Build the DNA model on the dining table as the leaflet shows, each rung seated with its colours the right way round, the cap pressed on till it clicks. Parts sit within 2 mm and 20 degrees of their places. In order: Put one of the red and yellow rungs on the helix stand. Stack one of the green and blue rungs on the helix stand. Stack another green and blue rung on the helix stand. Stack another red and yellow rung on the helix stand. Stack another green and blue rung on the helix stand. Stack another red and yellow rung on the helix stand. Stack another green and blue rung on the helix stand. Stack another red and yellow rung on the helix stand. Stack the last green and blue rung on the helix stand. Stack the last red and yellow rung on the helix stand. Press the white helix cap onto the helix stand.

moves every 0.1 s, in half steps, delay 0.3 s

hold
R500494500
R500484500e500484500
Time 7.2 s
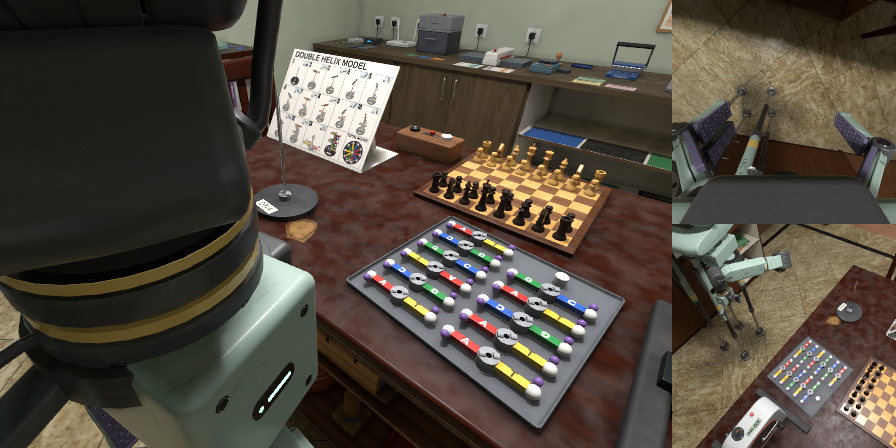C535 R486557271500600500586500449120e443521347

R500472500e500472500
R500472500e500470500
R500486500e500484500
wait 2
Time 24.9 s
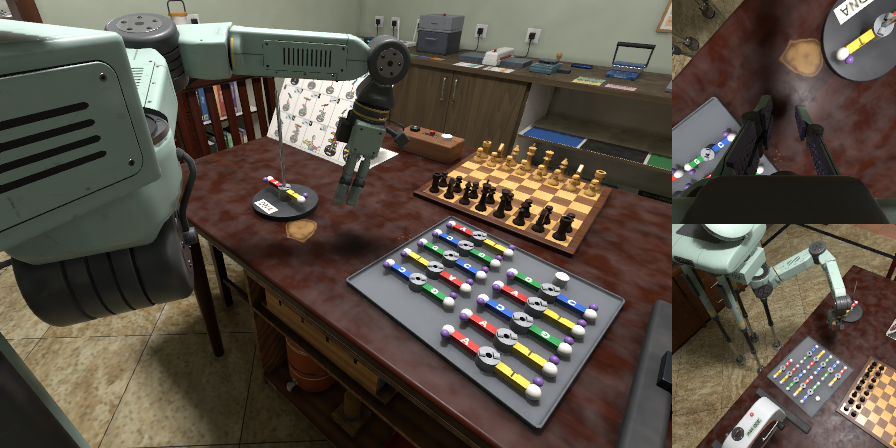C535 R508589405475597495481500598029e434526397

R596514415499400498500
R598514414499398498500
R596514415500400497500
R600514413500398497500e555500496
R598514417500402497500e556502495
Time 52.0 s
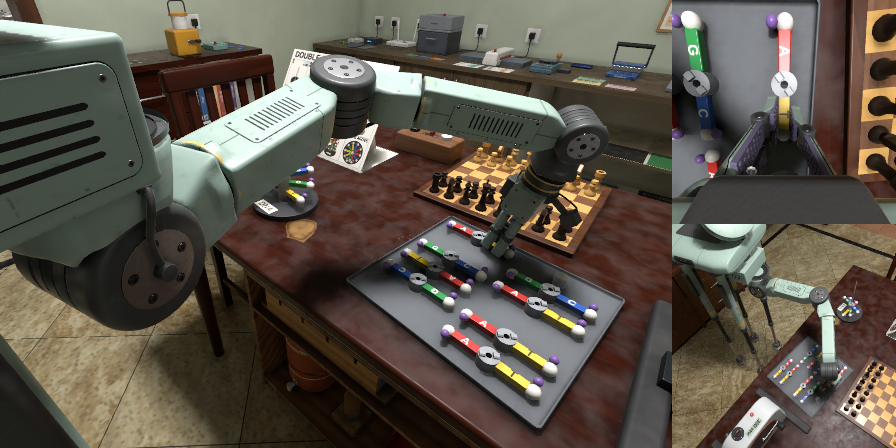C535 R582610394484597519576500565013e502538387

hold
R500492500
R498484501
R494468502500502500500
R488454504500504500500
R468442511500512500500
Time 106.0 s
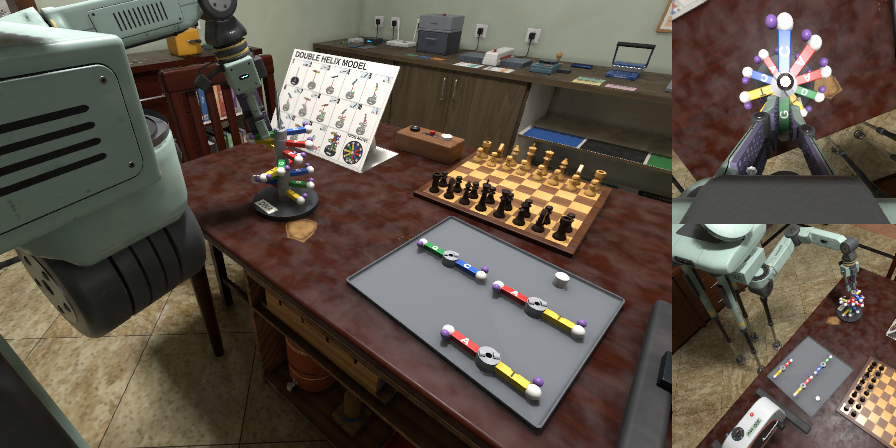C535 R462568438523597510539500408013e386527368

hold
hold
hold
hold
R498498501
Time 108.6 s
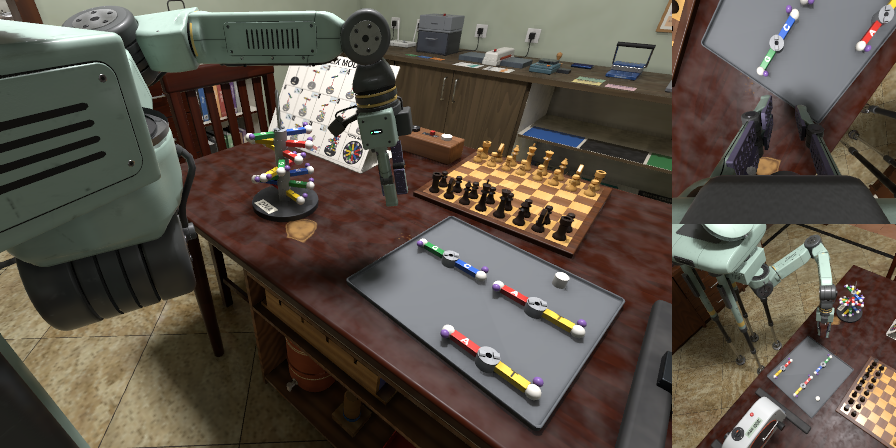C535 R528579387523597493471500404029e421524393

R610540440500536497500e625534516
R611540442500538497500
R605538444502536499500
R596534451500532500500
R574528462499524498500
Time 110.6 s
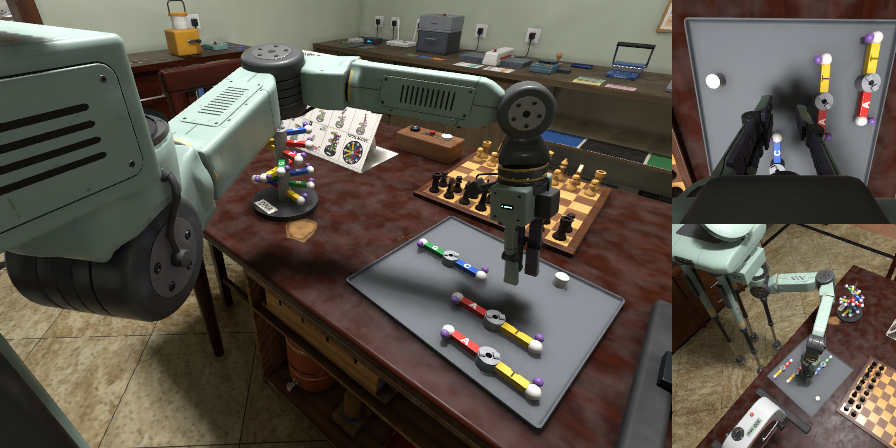C535 R572597359516597481424500435029e477535398

R477500492
hold
hold
hold
R493512498
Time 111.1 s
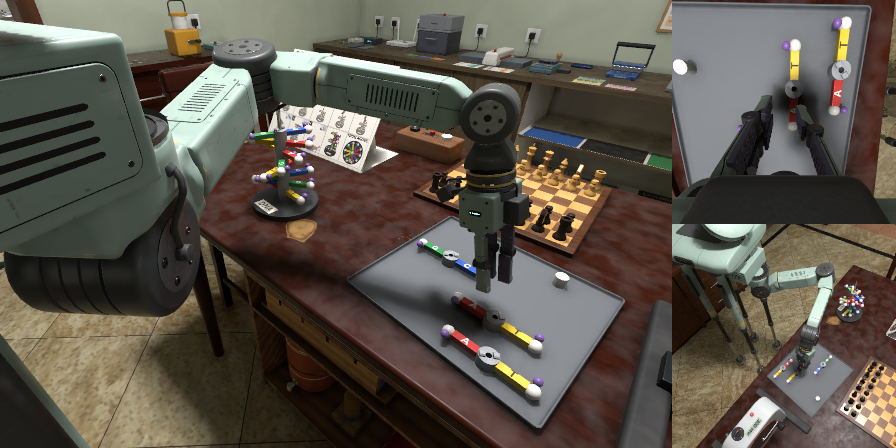C535 R561597355517597481425500434029e467534400

R486526495
R480540493
R481546492
R488544497
R494534499
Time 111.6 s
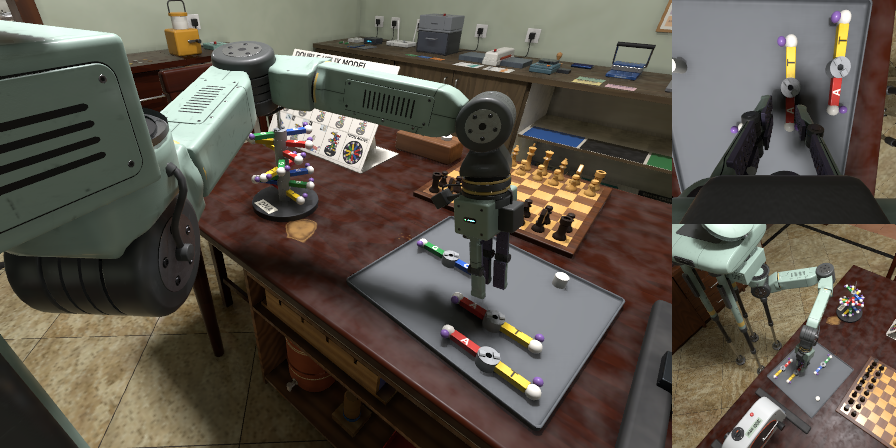C535 R559600355516597481425500434029e466535401

R497524500
R500510500
hold
hold
R500500500500500500471
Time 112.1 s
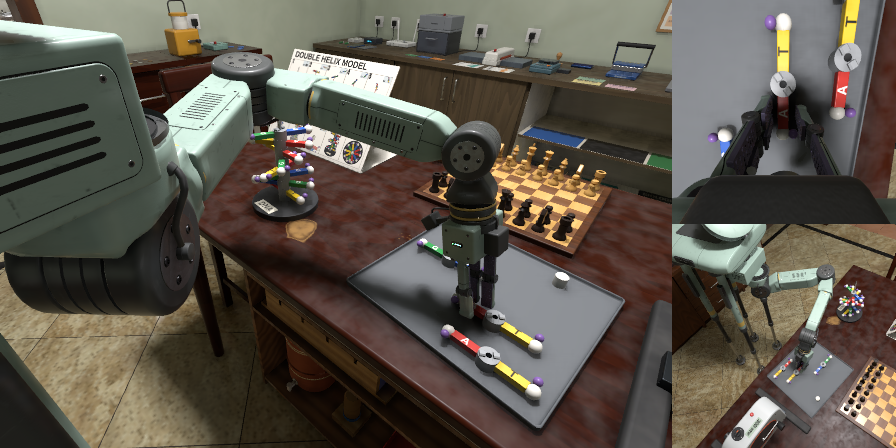C535 R556609354516597481425500434029e464539401

hold
hold
hold
hold
hold
hold
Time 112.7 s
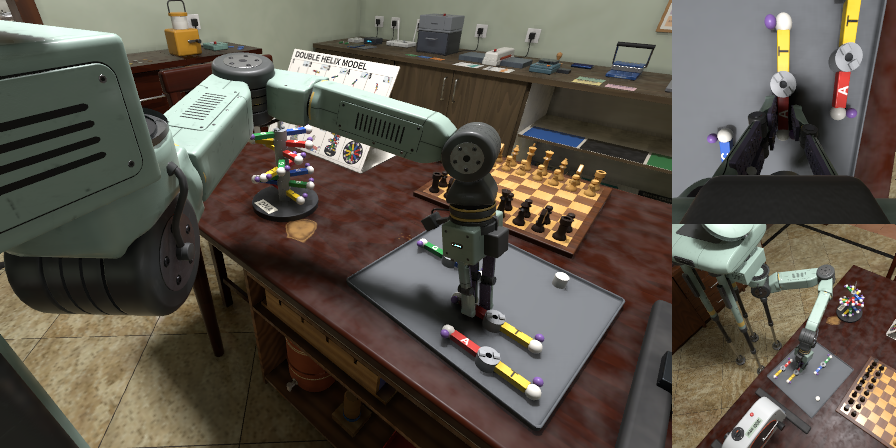C535 R557609354516597481425500434014e464539401

hold
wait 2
R500492500
R500484500
R495468504500504500500
R489452508499512498500
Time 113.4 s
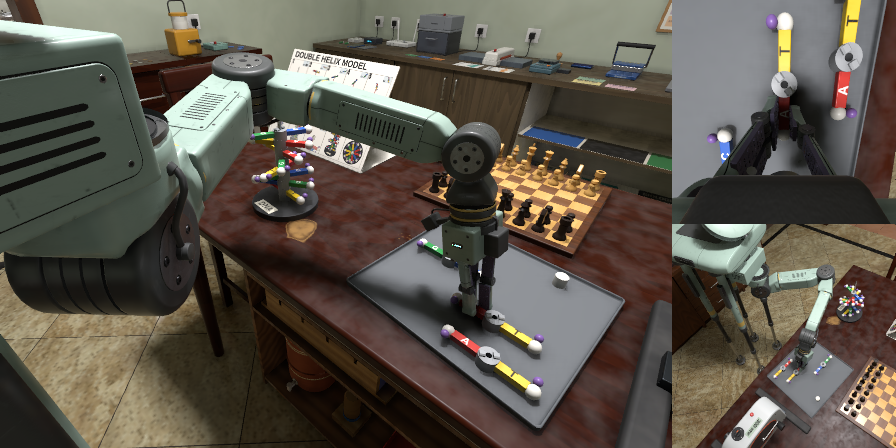C535 R556609354516597481425500434013e464539401

R470438520500532500500
R452436533500550500500
R432434549500570500500e445506504
R416432558498586501500e442512503
R408434561500594503500e450506500
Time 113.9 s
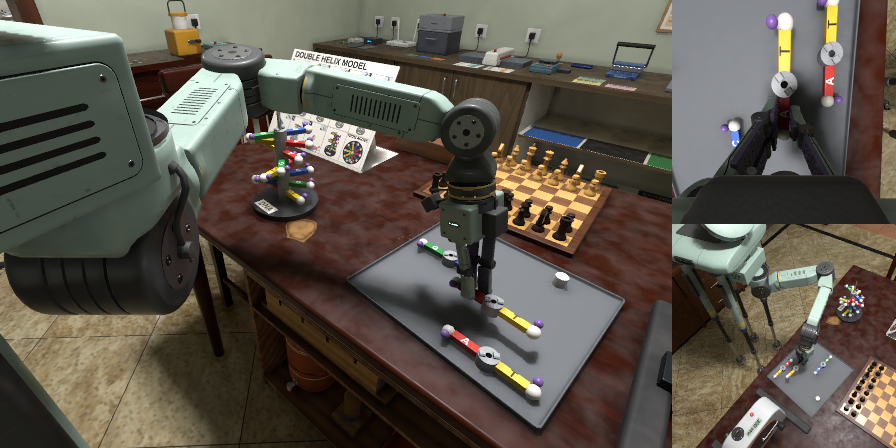C535 R554600356515597480418500442013e461536401

R407434562500598503500
R405432564501598502500e456468491
R405432566501598502500e450430480
R405432566501598502500e448416471
R406434565500598503500e448434471
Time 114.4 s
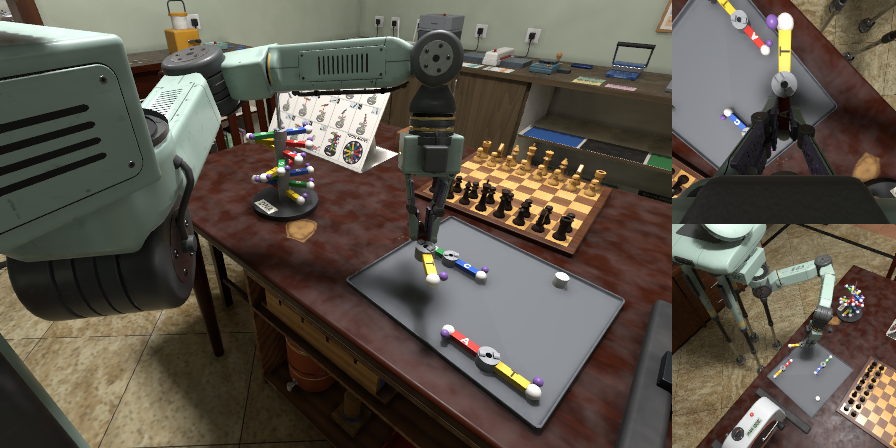C535 R533583370498597475401501513013e446537402

R406434565500598503500e446442468
R406432568501598502500e440438460
R406430568501598502500e436448458
R406430568501598502500e433462458
R406432568501598502500e429474456
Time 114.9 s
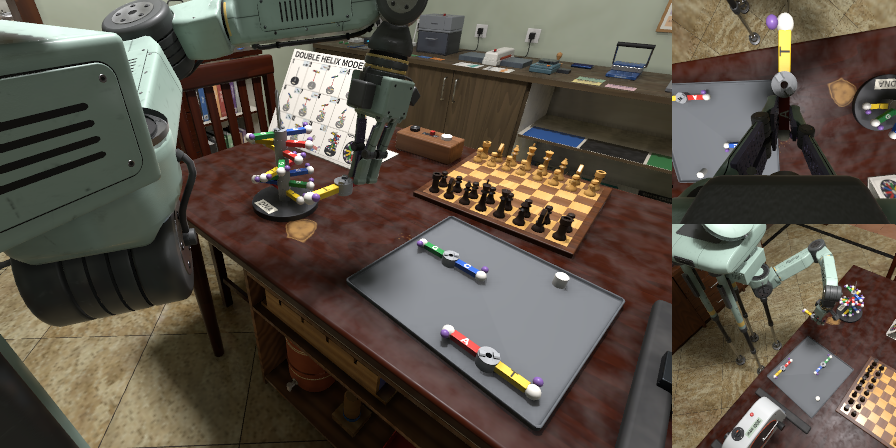C535 R509565387480597486445501584013e432521395

R409434566502598503500e427478452
R412436566501600502500e426486451
R421444564501596502500e432494453
R434460562501596502500e438498454
R450474557501598502500e446502458
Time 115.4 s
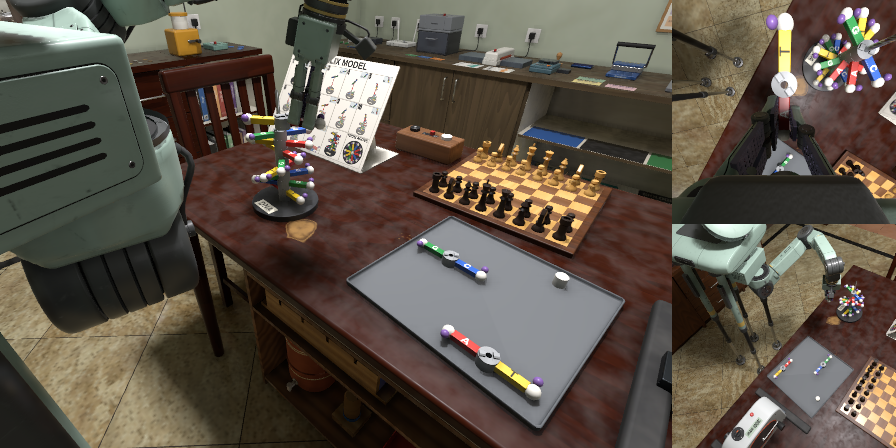C535 R485547404477597507529500596013e414512384

R468490554501600502500e455516474
R480502550503598500500e463536490
R484508549503596500500e467532490
R486508548500596500500e474538495
R487506542500588500500e482526496
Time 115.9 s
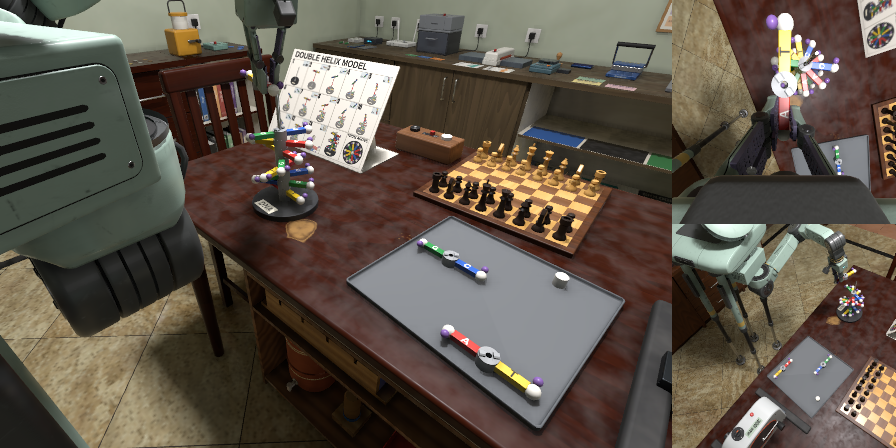C535 R470538419490597522592500540013e399512374

R490506537502576499500e485520496
R492504526503554500500e492514499
R494504515501534502500e498514504
R498502507501516502500
hold
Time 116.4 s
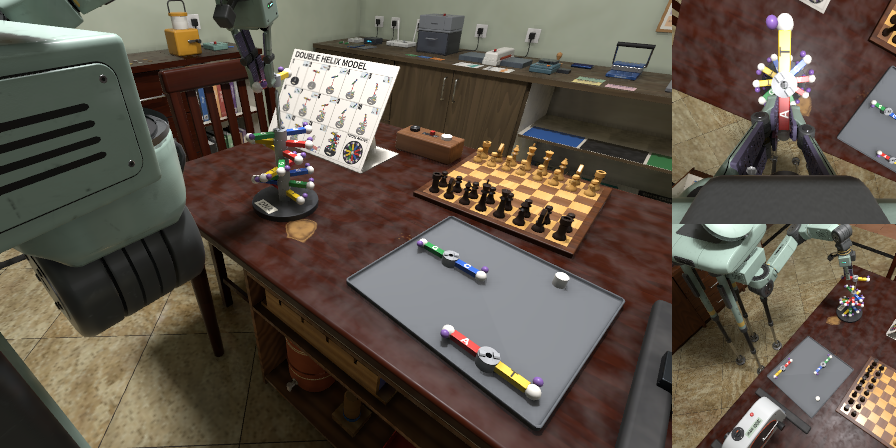C535 R467540431510597523593499462013e392520373

hold
hold
hold
R500502500
R500504500
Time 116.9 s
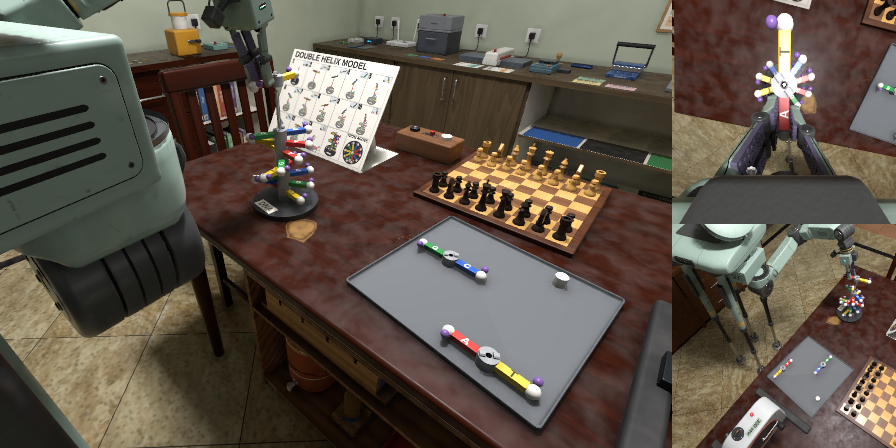C535 R466541433513597522586500449013e392522373

R500508500
R498512501
R498512501
R500512500
R502512499
R500512500
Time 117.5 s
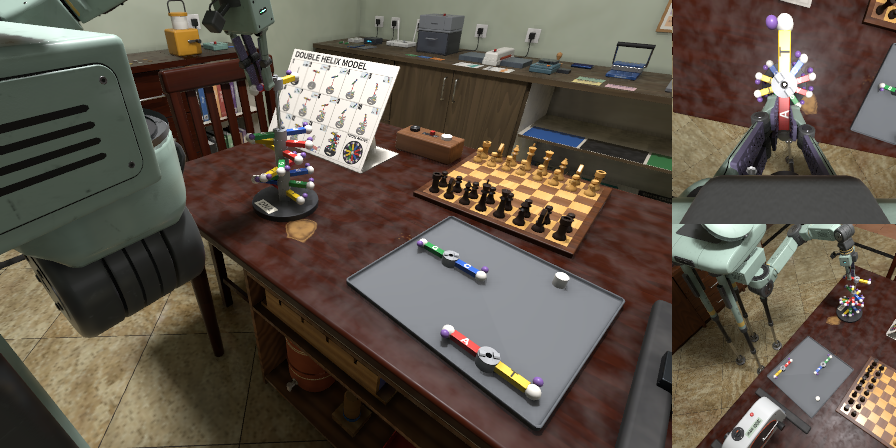C535 R466543433513597522586500449013e392523373

R500510500
R500508500
hold
hold
hold
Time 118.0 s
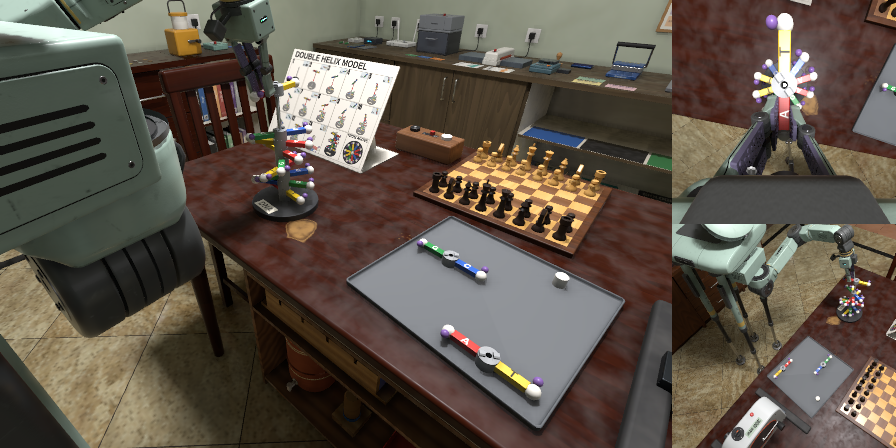C535 R466545433513597522586500449013e391524373

R500510500
R500522500
R500544500
R500558500
R500564500
R500556500
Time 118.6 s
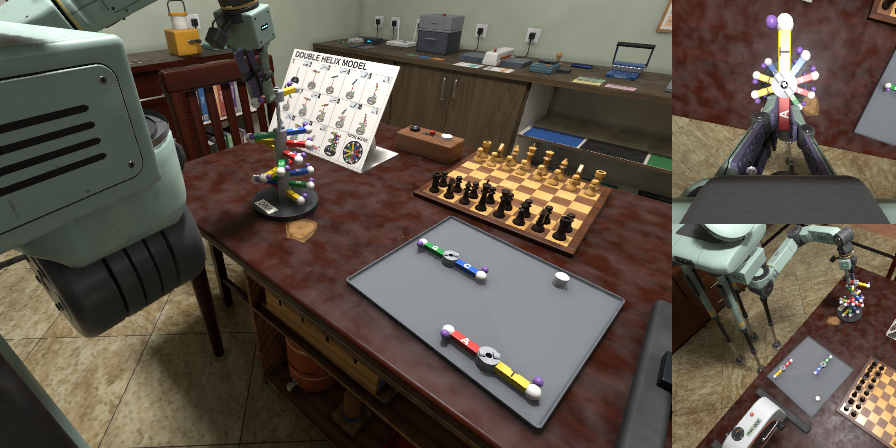C535 R466549433513597522586500449013e390526373

R500542500
R500526500
R500510500
R500504500
hold
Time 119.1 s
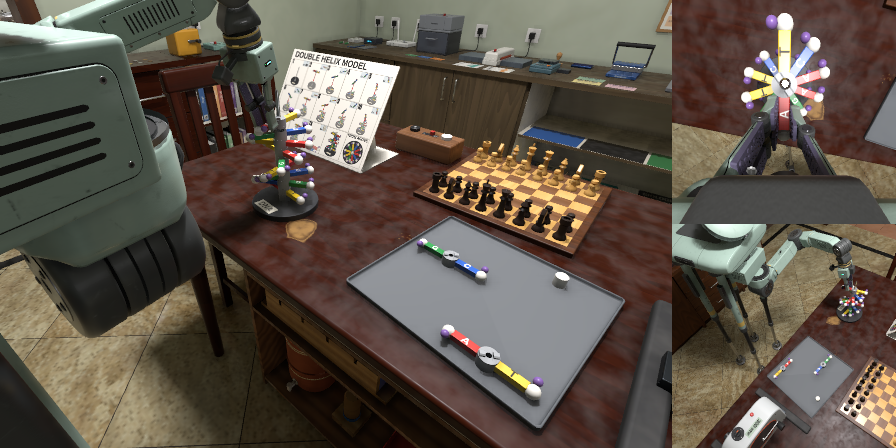C535 R466562433513597522586500449013e387533373

hold
R500502500500500500513
hold
hold
hold
hold
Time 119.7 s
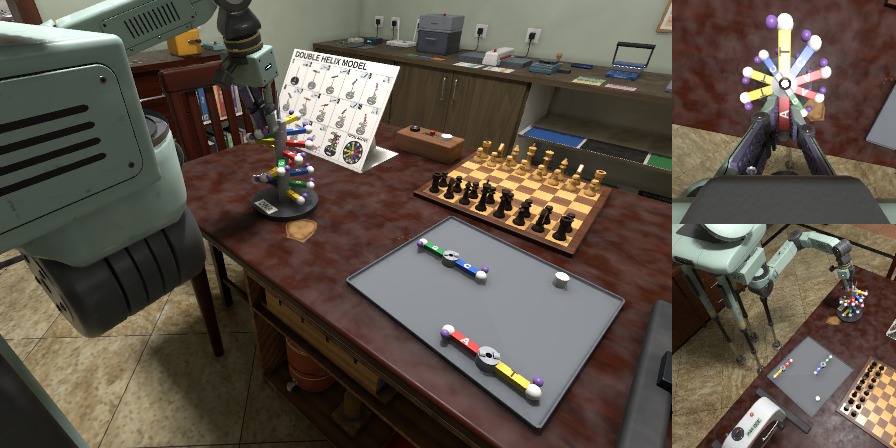C535 R466563433513597522586500449015e387534373

hold
R500498500
R499492498
R499484496
R504474489
R517466482499500498503
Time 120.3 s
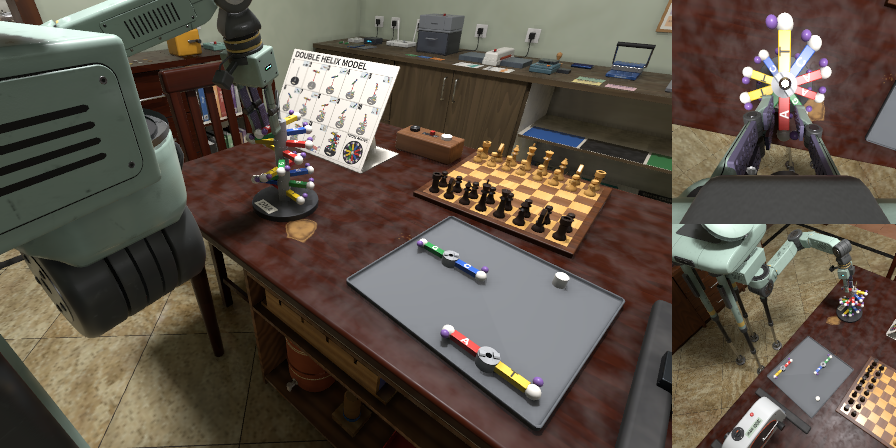C535 R466563433513597522586500449026e387534373

R542462469
R564468459500496500500
R589486448500488500500
R604508442500480500500
R610532440500470500500
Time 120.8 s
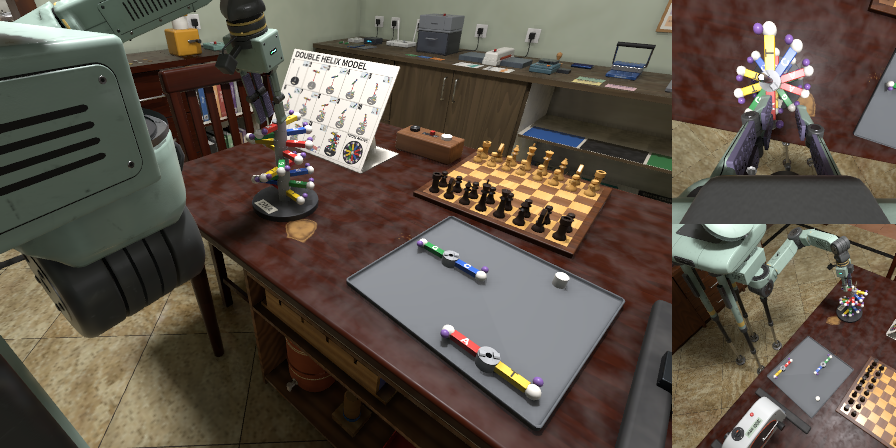C535 R471556428513597522586500449029e389530373

R607546442500462500500
R604554442499456498500
R606558441499454498500e600484553
R607558442499452498500e613500558
R607558442499452498500e626500551
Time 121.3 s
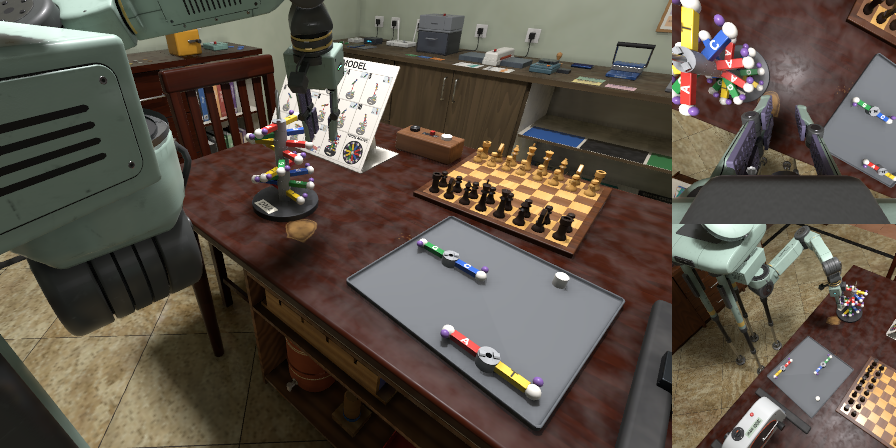C535 R497561414507597525596501471029e404520382

R605556444500452500500e629494538
R606556441502454499500
R604556442500454497500
R604558442500454497500
R605556444499454498500
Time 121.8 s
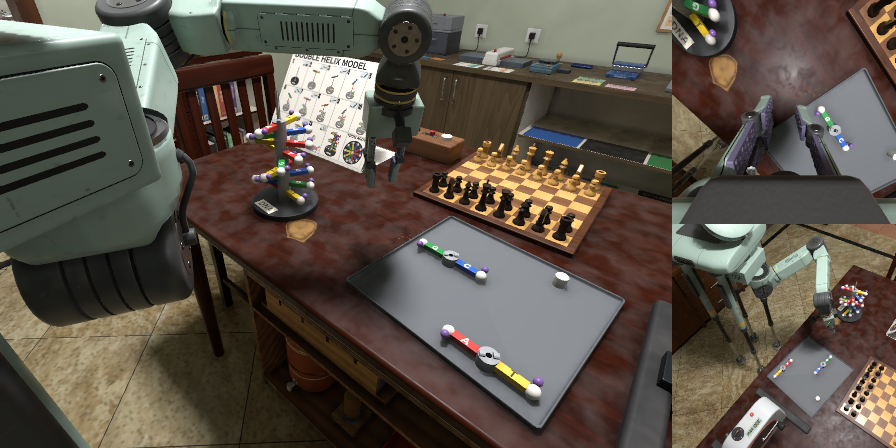C535 R524576399496597525599501513029e434517394

R607556442499454498500
R594550449500458497500
R581544454500464497500
R558532467500474497500
R536520481499484498500
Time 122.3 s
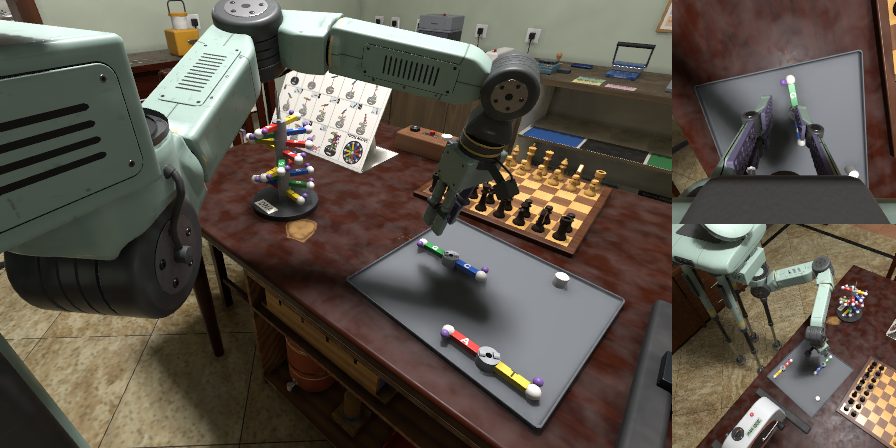C535 R551591384486597521586501551029e470520396

R515508494
hold
R500500500502500499500
R500500500
R500500500500500500500
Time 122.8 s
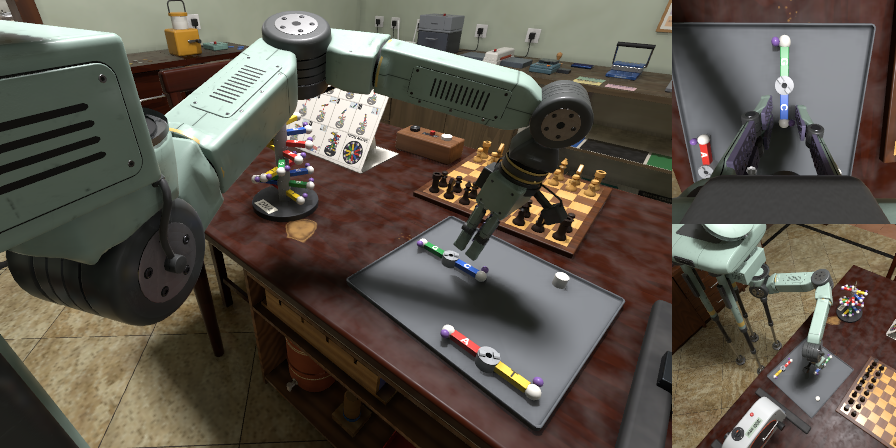C535 R562597378483597519576500565029e487525392

R500502500
R500512500
R500526500
R500542500
R501548502
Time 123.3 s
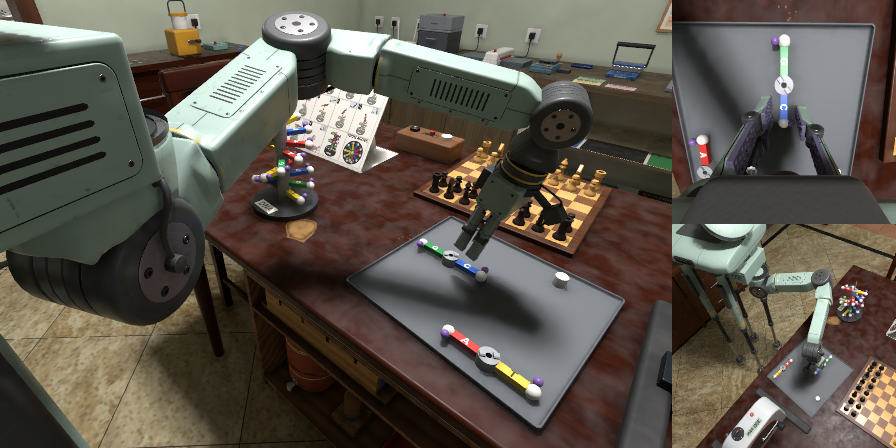C535 R562597378484597519576500565029e487525392

R500544500
R500532500
R500520500
R500510500
R500504500
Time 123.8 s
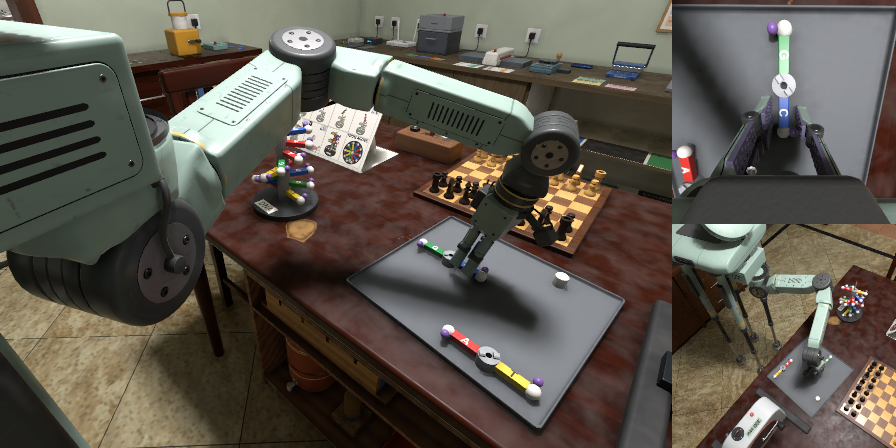C535 R562608378483597519576500565029e488530393

hold
R500500500500500500471
hold
hold
hold
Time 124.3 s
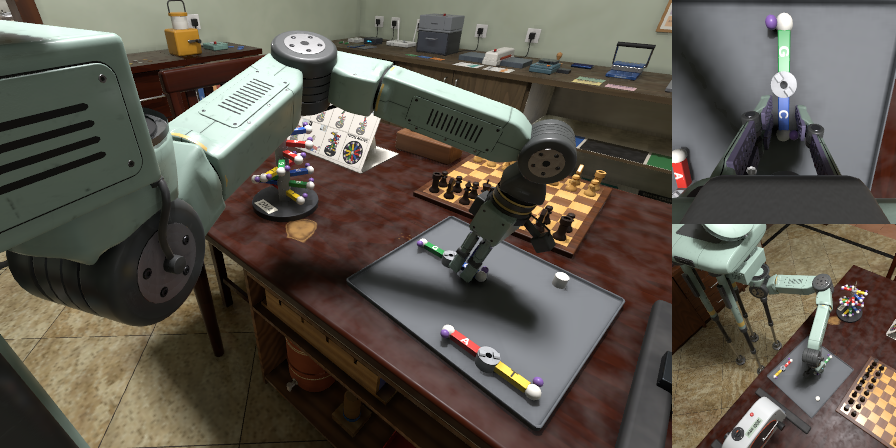C535 R562610378484597519576500565029e488531393

hold
hold
hold
hold
hold
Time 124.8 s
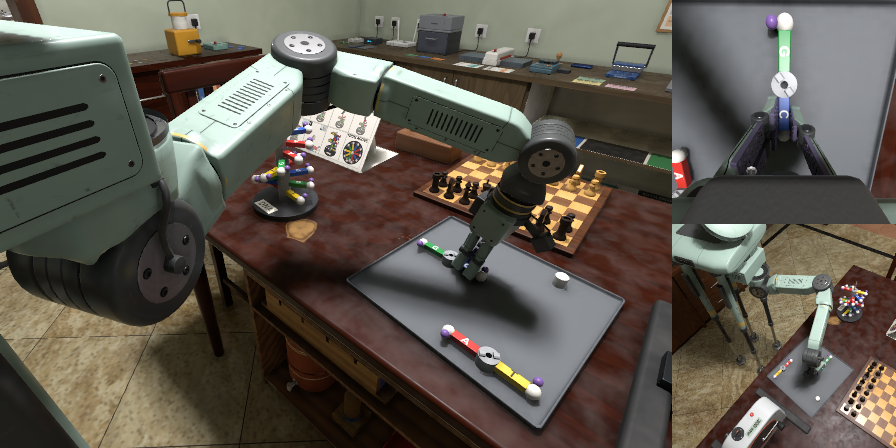C535 R562610378484597519576500565013e488531393

hold
R500492500
R498484501
R495468504
R489454506500502500500
R475436516500508500500
R455428526500512500500
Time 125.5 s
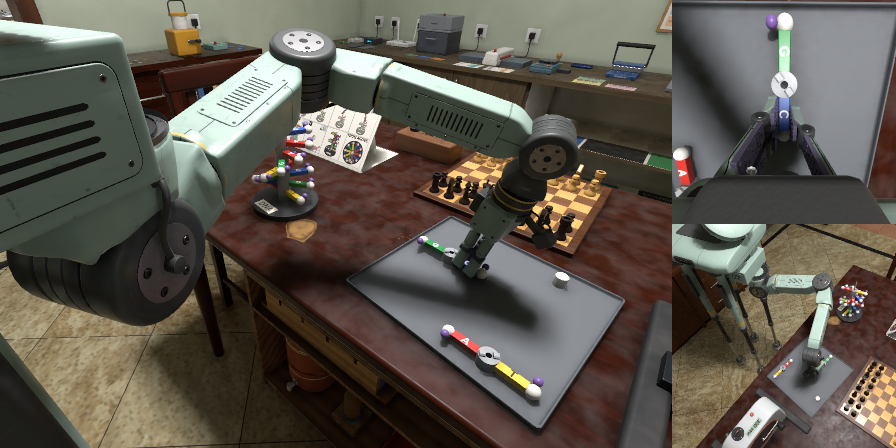C535 R562607378484597519576500565013e488530393

R433422540500518500500
R420422547498520501500
R412422553500522503500
R410420553500524503500
R411422552500524503500
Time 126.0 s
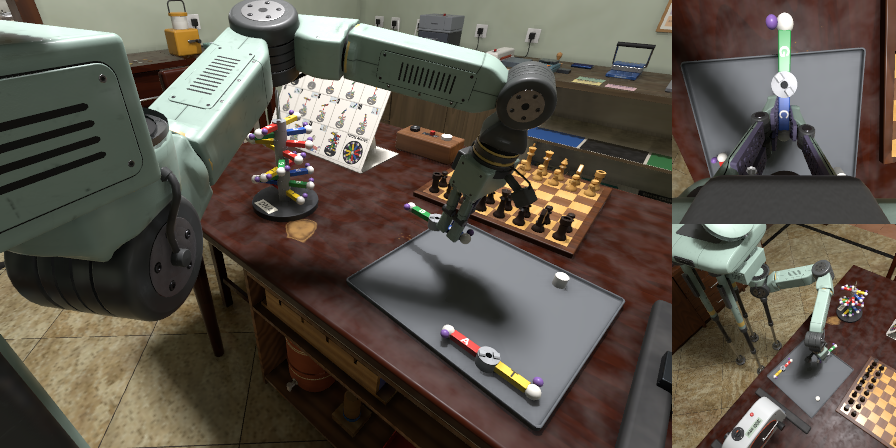C535 R551590384487597521582499557013e476521395

R411422554501524502500
R411422554501524502500
R410422553498524501500
R410420553498524501500
R412424553500522503500
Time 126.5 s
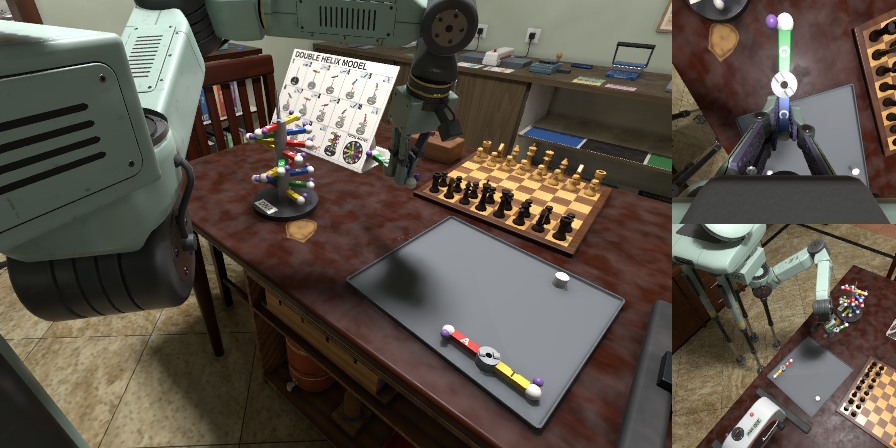C535 R529570398491597524592499538013e447512394

R412424553501522502500
R411426554501522502500
R409438556500518500500
R409452556500514503500
R408472557501508502500
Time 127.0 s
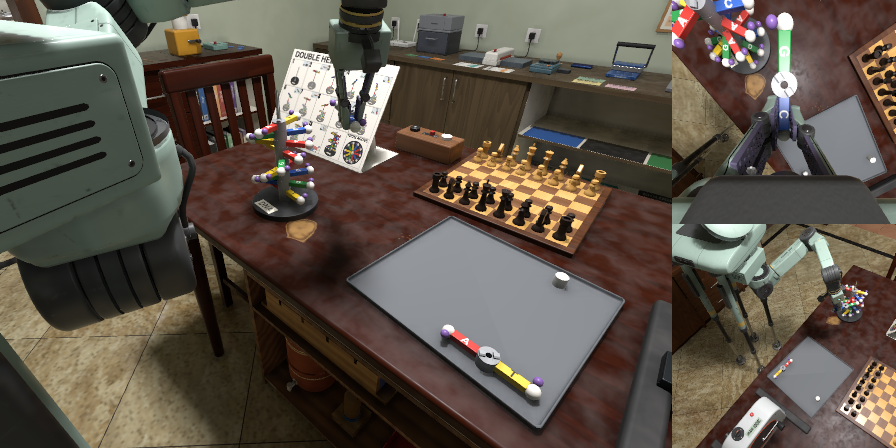C535 R505550411496597525598499518013e422510388

R406486555501504502500
R413496550
R425498544
R448500531
R469500518
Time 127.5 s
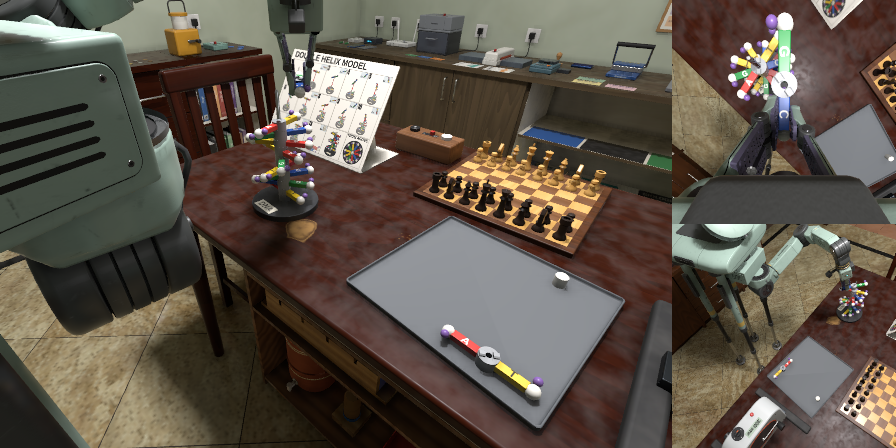C535 R482541426498597525600500509013e406514381

R484500509
hold
hold
hold
R502502499
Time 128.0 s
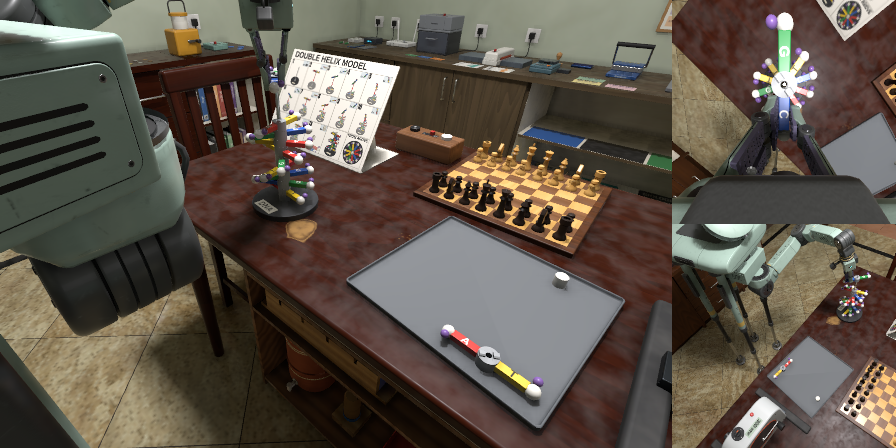C535 R472540432498597525600500509013e400517378

R500504500
R501506502
R500508503
R500510500
R500510500
R500510500
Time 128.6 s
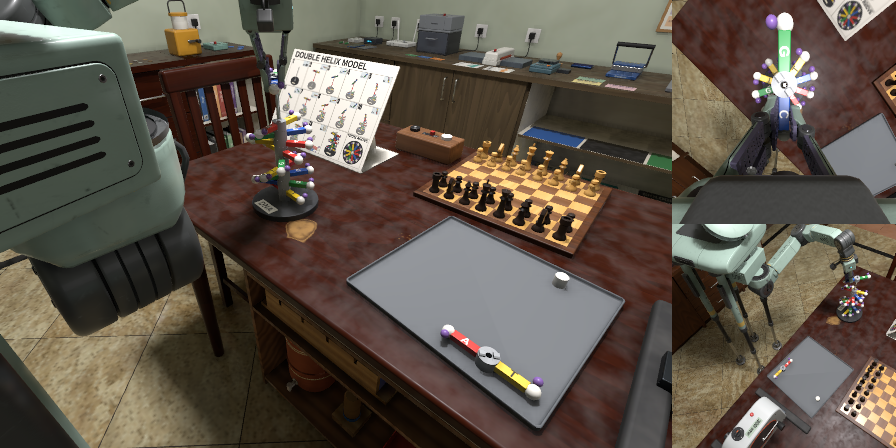C535 R472541432498597525600500509013e400518378

R500510500
R500510500
R500510500
R500508500
R500508500
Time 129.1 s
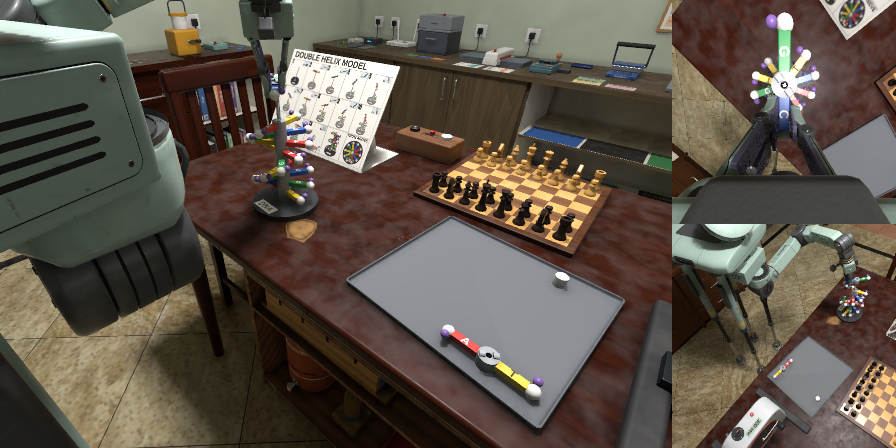C535 R472544432498597525600500509013e399519378

hold
hold
hold
R500508500
R500518500e492500493
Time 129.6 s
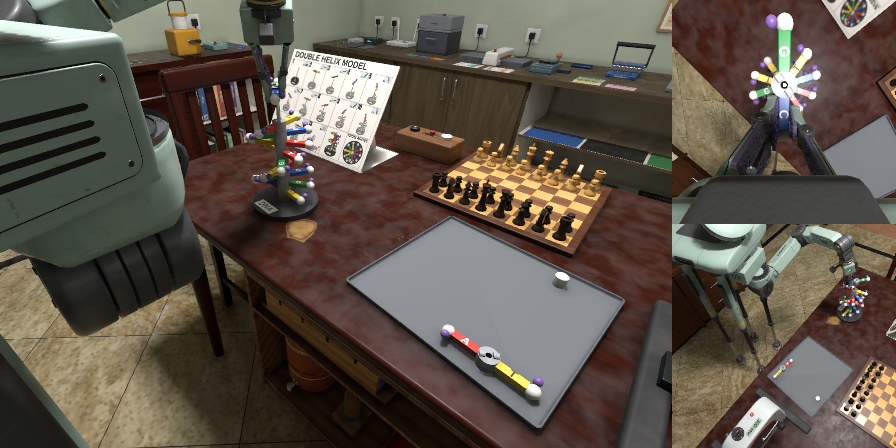C535 R472546432498597525600500509013e398520378

R500534500e488494487
R500542500e486500488
R500544500
R500540500
R500528500
R499518498
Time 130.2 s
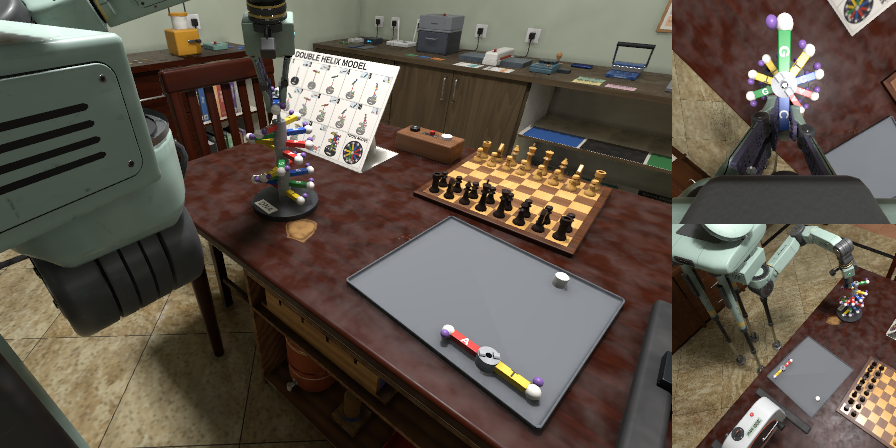C535 R472552432497597525600500509013e397520376

hold
R500504500
hold
hold
R500502500500500500513
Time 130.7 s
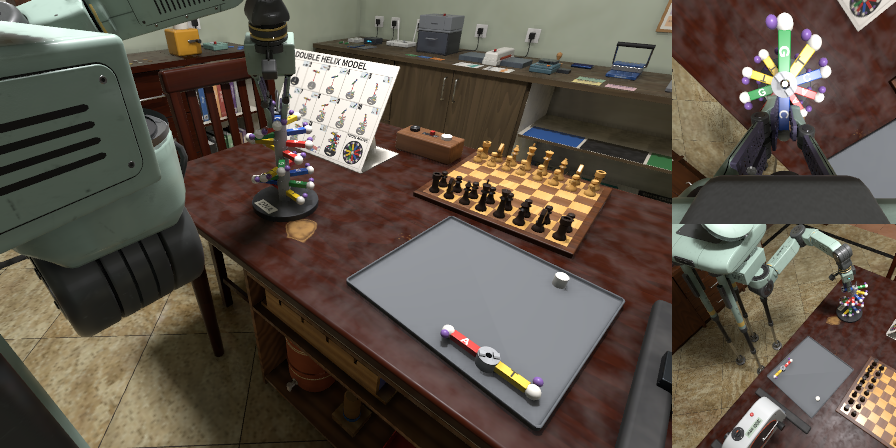C535 R472559432498597525600500509013e395523376

hold
hold
hold
hold
hold
R500496500
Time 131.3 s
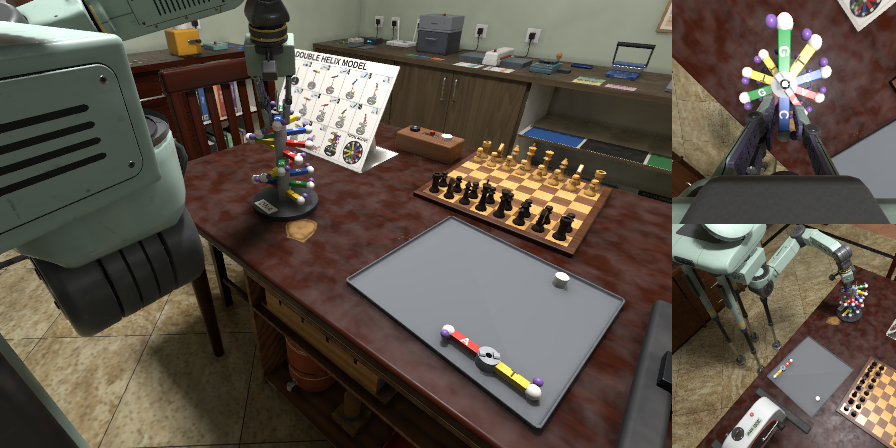C535 R472559432498597525600500509026e395523376

R500490497
R503478490
R507466480
R520462463500500500503
R535468444500498500500
R551486424500494500500
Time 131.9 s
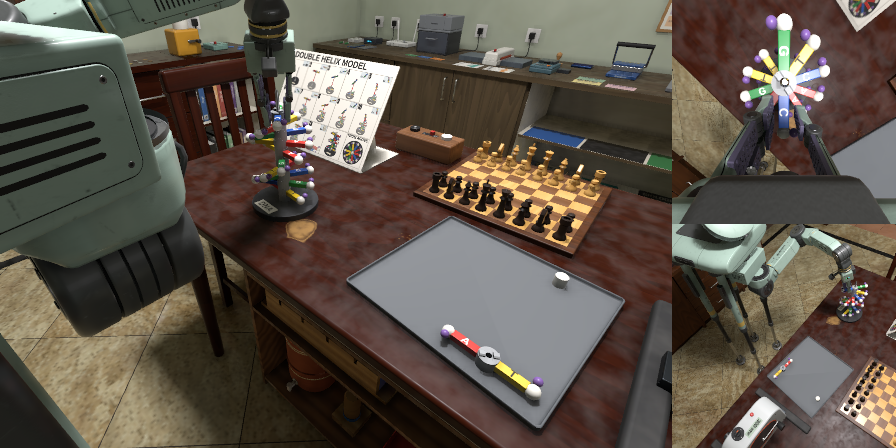C535 R472557431498597525600500509026e395522376

R566508411500490500500
R576528405500486500500
R579540406497484500500
R582548403497482500500
R581548404499482498500e576498548
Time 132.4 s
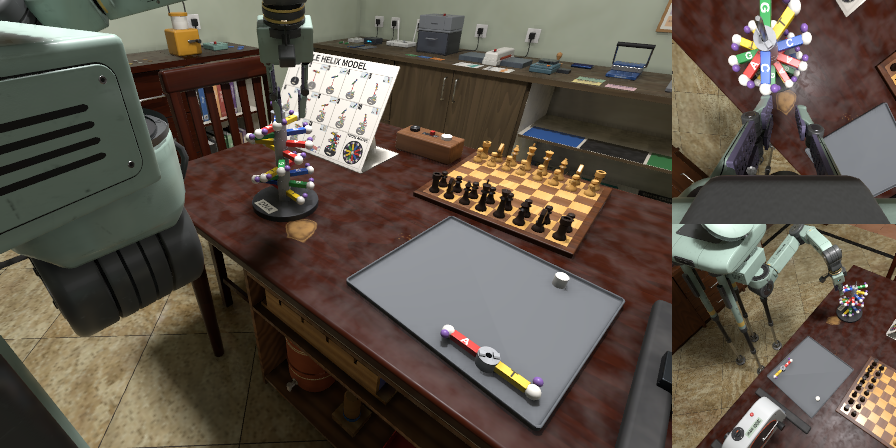C535 R482551415497597526599500513029e400515376

R581548404499484498500e590502550
R580548407497484500500e602514556
R580546407497482500500e614506545
R584548402499482498500e627512542
R581546404499482498500e632518533
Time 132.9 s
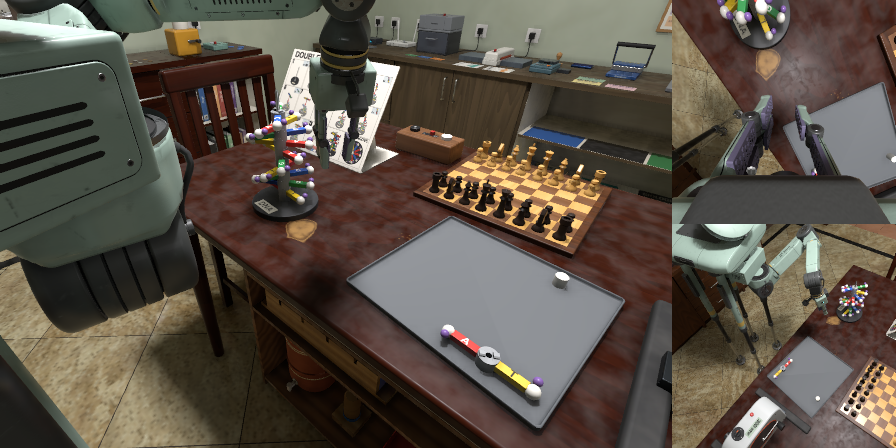C535 R503563390493597525596500528029e417511386

R581546404499484498500e637512519
R582548406499484498500e642512506
R582548406499482498500e643526500
R582548403499482498500e644532489
R582548403499482498500e640524473
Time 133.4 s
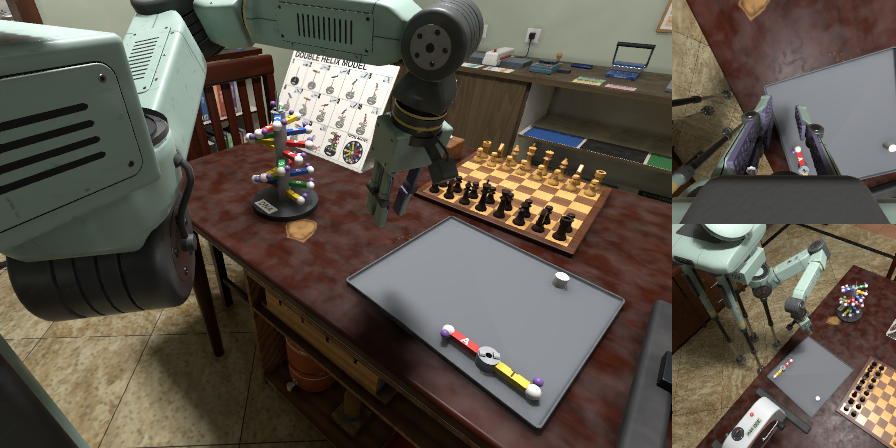C535 R523575366489597523591500542029e450513395

R580546407499484498500e628518461
R580546407499484498500
R580546410499484498500
R572540419500484497500
R555530436499488496500
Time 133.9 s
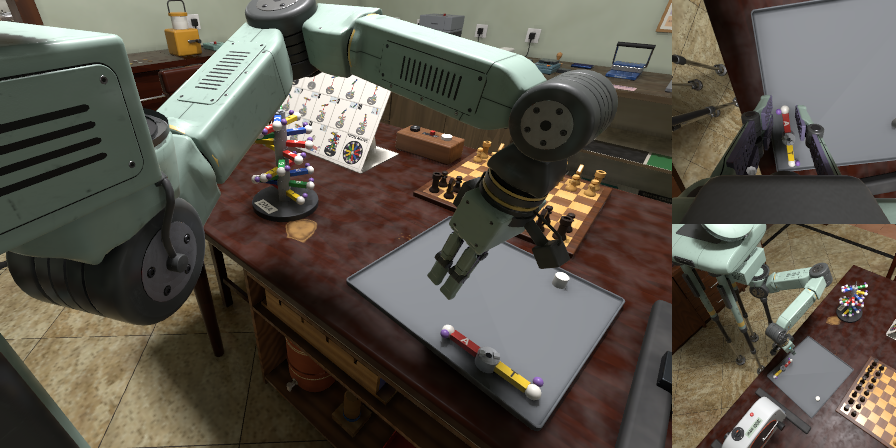C535 R544587341485597521583501556029e487518390

R537520460498492497500
R522512479
hold
hold
hold
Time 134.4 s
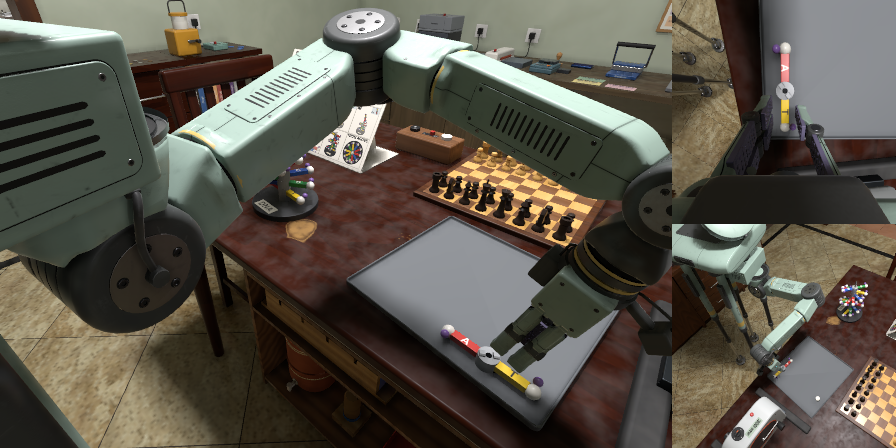C535 R559596323483597519576500565029e510523377

hold
hold
R501512502
R501528502
R501544502
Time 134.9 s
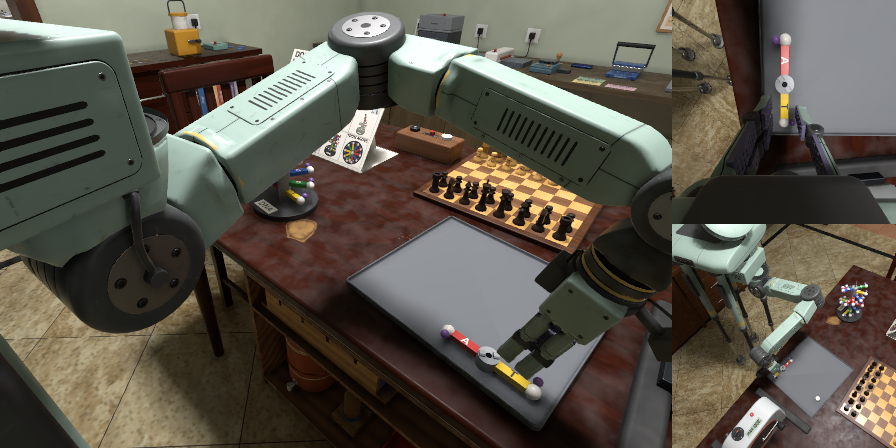C535 R561597322484597519576500565029e511524377

R498548501
R500542500
R500532500
R500520500
R500510500
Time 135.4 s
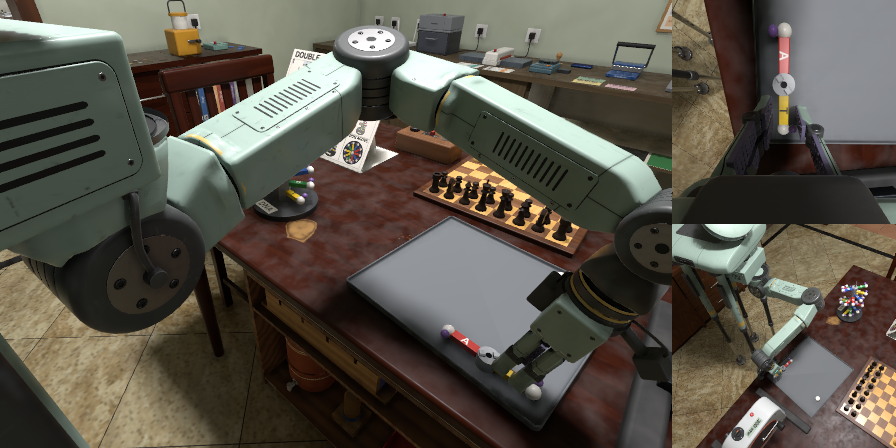C535 R561606322484597519576500565029e512528377

R500504500
hold
R500500500500500500471
hold
hold
hold
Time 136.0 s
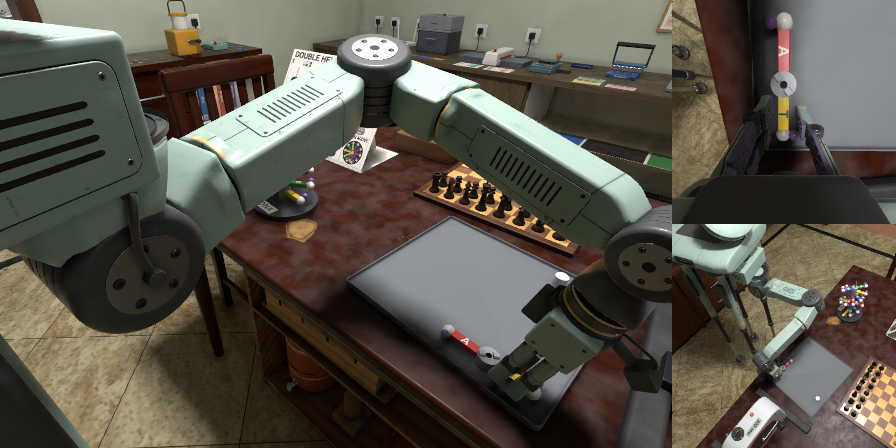C535 R561610322484597519576500565029e513530377

hold
hold
hold
hold
hold
